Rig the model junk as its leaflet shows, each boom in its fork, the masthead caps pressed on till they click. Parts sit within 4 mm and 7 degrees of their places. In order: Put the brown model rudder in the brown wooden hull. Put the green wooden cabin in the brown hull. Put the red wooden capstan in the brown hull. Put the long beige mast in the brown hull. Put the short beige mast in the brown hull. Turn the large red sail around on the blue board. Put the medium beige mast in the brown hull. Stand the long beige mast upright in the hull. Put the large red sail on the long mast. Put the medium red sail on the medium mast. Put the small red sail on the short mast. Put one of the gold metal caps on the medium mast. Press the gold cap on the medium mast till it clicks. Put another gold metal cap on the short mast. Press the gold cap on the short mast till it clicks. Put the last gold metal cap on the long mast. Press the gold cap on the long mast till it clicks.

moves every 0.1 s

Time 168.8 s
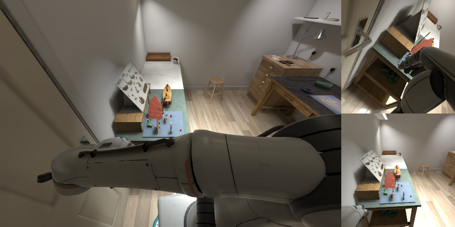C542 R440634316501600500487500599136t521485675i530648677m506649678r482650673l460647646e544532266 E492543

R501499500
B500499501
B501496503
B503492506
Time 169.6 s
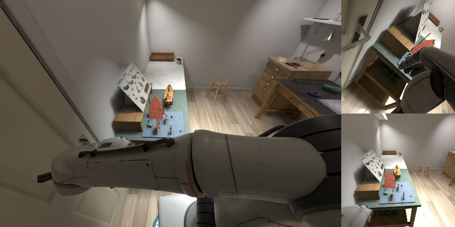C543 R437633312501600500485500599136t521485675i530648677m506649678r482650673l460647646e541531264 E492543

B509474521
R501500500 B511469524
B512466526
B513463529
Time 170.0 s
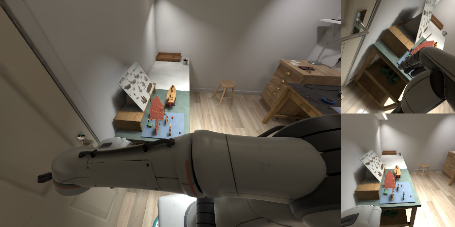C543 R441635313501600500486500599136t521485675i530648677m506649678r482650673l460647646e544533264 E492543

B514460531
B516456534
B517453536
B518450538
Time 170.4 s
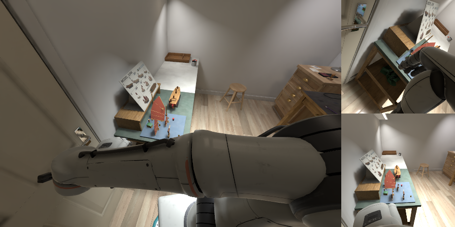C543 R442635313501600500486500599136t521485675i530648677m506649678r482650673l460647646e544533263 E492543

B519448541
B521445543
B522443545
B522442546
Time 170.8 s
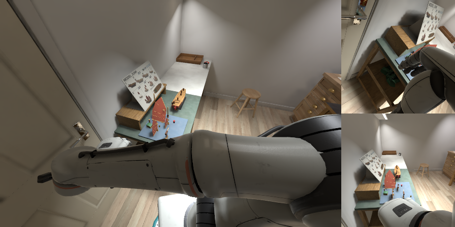C542 R441633313501600500484500599136t521484675i530648677m506649678r482650673l460647646e544531265 E492543

B523439548
B523437549
B524436550
B525435551
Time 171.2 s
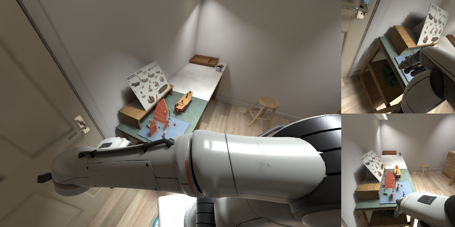C543 R439635311501600500484500599136t521484675i530648677m506649678r482650673l460647646e541534263 E492543

B526432553
B526431554
B526432553
B526431554
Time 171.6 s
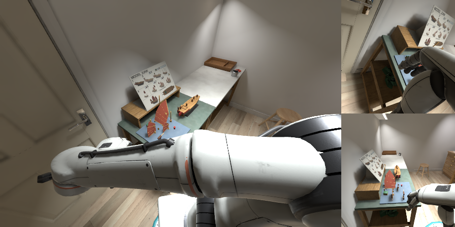C543 R445634309501600500484500599136t521484675i530648677m506649678r482650673l460647646e547532260 E492543

B527430555
B527430555
B527430555
B526431554
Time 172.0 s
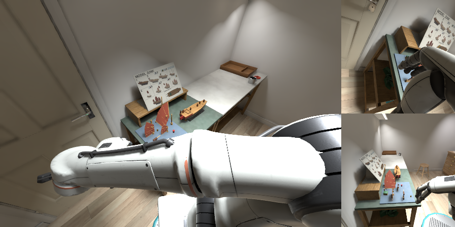C543 R441635309501600500484500599136t521484675i530648677m506649678r482650673l460647646e543534261 E492543

B526432554
B526432553
B525433552
B525433552
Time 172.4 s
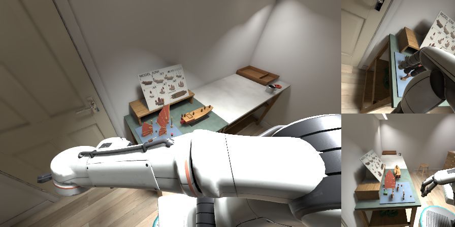C542 R442636313501600500485500599136t521484675i530648677m506649678r482650673l460647646e544534264 E492543

B525435551
B524437550
B523439548
B522441546
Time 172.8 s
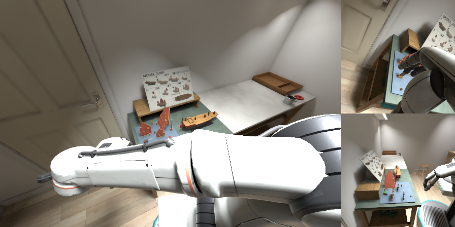C542 R438634312501600500486500599136t521484675i530648677m506649678r482650673l460647646e540533262 E492543

B522442545
B520445543
B519448541
B518450539
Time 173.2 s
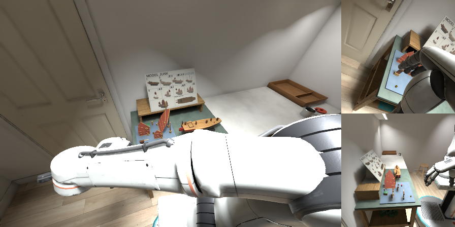C543 R440635311501600500486500599136t521484675i530648677m506649678r482650673l460647646e542534261 E492543

B518452537
B516456534
B515459532
B514461530
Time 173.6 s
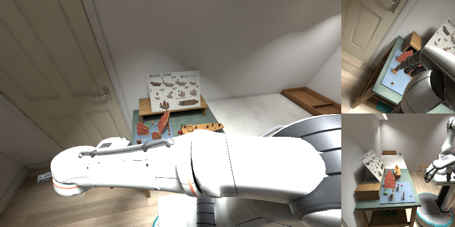C542 R441635312501600500485500599136t521484675i530648677m506649678r482650673l460647646e544533264 E492543

B512465527
B511469525
B510472522
B508476519
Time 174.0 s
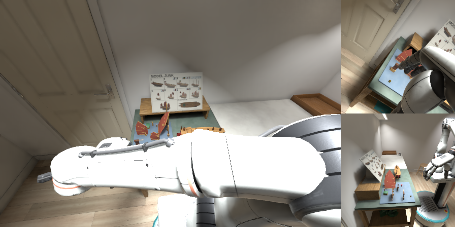C543 R440636311501600500485500599136t521484675i530648677m506649678r482650673l460647646e544534262 E492543

B507479516
B506483513
B504487510
B503491507
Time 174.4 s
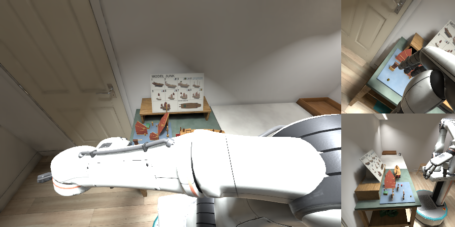C542 R440635312501600500486500599136t521484675i530648677m506649678r482650673l460647646e544533263 E492543

B502495504
hold
hold
hold
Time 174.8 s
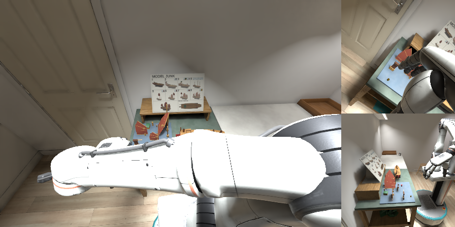C542 R440635312501600500486500599136t521484675i530648677m506649678r482650673l460647646e545533264 E492543

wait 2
R501502500
R501507500e500508500
R501514500e501516500
R501519500e501520500
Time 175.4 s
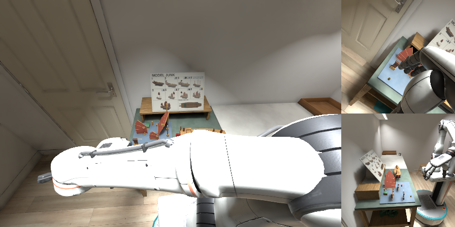C544 R440636312501600500486500599136t521484675i530648677m506649678r482650673l460647646e545533263 E492543

R501523500e499520500
R502525501e498521500
R501523501e499520500
R501520500e500520500
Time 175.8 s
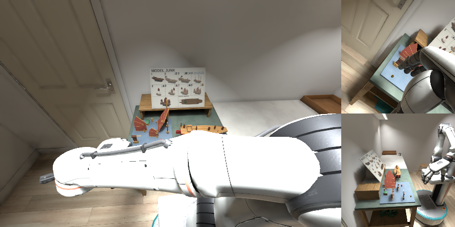C543 R438638311501600500486500599136t521484675i530648677m506649678r482650673l460647646e542534262 E492543

R501518500e501520500
R501518500e501521500
R501520500e500521500
R501521500e500521500
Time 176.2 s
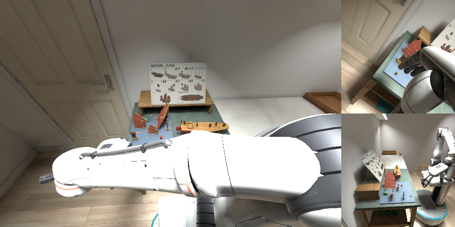C542 R443638311501600500487500599136t521484675i530648677m506649678r482650673l460647646e547534262 E492543

R502519500e501521500
R502519500e501521500
R501519500e500520500
R501520501e499520500
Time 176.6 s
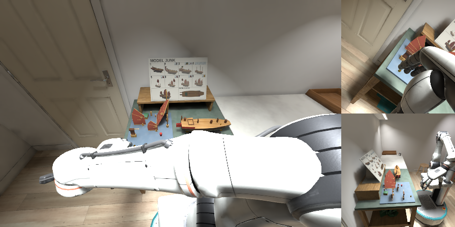C543 R434637315501600500487500599136t521484675i530648677m506649678r482650673l460647646e538534265 E492543

R501519501e500520500
R501516500e501520500
R501510500e503518500
hold
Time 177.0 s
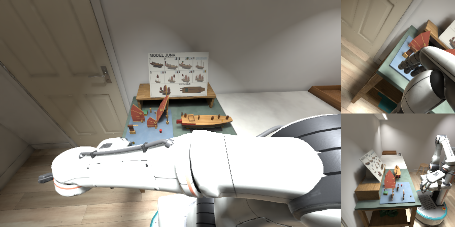C543 R439635313501600500487500599136t521484675i530648677m506649678r482650673l460647646e543533263 E492543

R501500500
hold
hold
hold
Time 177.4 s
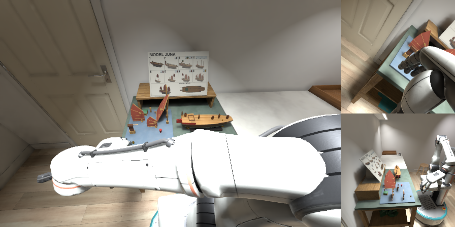C541 R437629318501600500487500599136t521484675i530648677m506649678r482650673l460647646e542528269 E492543

E500501
E499508
E498517
E498519
hold
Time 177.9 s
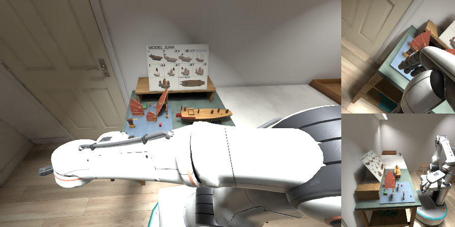C544 R437629319501600500487500599136t521484675i530648677m506649678r482650673l460647646e541527269 E492546

hold
hold
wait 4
Rm500498500
Ri497500500m500479499r500489502l500498501
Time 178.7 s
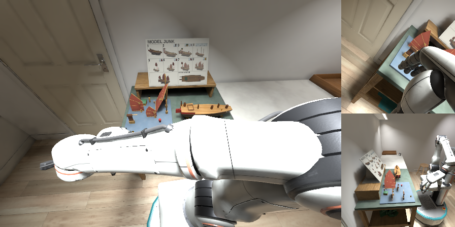C545 R437628319501600500486500599136t521485675i530649677m506647678r482649673l460647646e541527270 E492547

Ri494500500m500443482r500447494l502472509
Ri493500499m502424449r502412457l508428497
Ri495500499m503441434r504427428l510413459
Rm503473450r502466437l506444434
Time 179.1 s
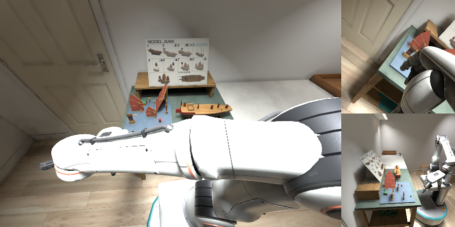C545 R437628319501600500486500599101t521484675i522648676m508565618r485557615l469559625e541527270 E492547

Rr501494470l502482448
Rm500499493r501499494l500501477
Rm500500498r501500497l501500497
Rr501500497l501500497
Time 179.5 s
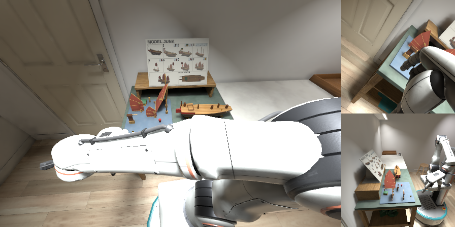C545 R437628319501600500486500599099t521484675i522648676m509562606r486556599l470554588e541527270 E492547

Rr500500497
Rr500500497l500501497
hold
Rr500501498l500501499
R501499503t500504501i500489502r500501498
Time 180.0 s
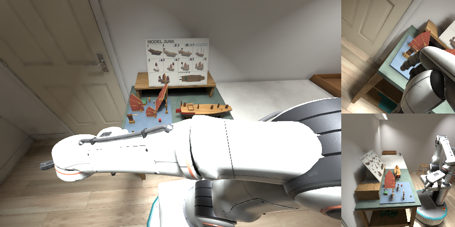C545 R437628319501600500486500599099t521484675i522648676m509562606r486556595l470555585e541527270 E492547

R501498510500500499500t500509501i500483502
R500497518501501497500t500512501i500483501
R500497523501501496500t500513500i500487500
R500497526501501496500t499512500i499487500
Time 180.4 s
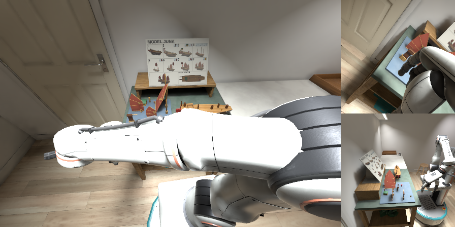C545 R437628327506600500487500599073t522500677i522626678m509562606r486557594l470555585e538526270 E492547

R500497528502501496500t499513500i499486500
R500496527502501497500t500513500i500487496
R500496527502501497500t500512500i500488488
R500496527502500496500t501510500i502488480
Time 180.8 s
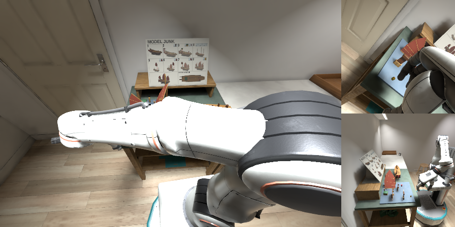C545 R437626339512599502488500599048t521515677i521607669m509562606r486557594l470555585e531526272 E492547

R500497527502500496500t500509496i502489484
R501496527503501496500t500510488i502490491
R501496527503501496500t501510482i501490498
R500496526502501496500i501494500
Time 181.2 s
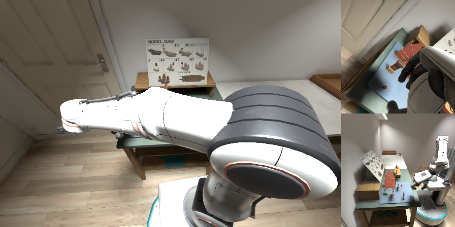C545 R437625351518598504489498599028t522529662i524594657m509562605r486557594l470555585e524527275 E492547

R500497527502501496500t502508489i501495500
R500497527502501496500t501511495
R500497527502501496500t501510497
R500496526502501496500t501507499
